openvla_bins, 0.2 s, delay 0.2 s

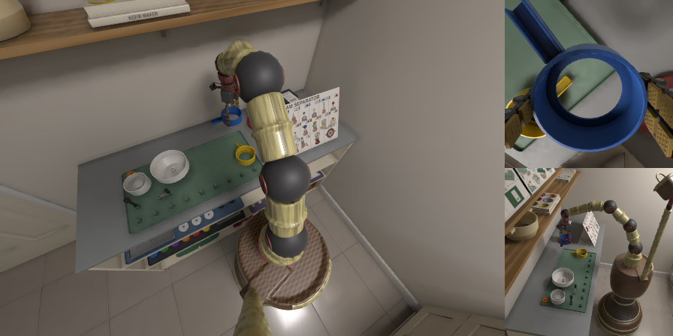R -113 -281 929, 0 54 84, 23 -82 52, 110. Base. Camera 817, 0 -53 -85

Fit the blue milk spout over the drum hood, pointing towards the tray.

152 100 127 128 126 125 193 128 128 128
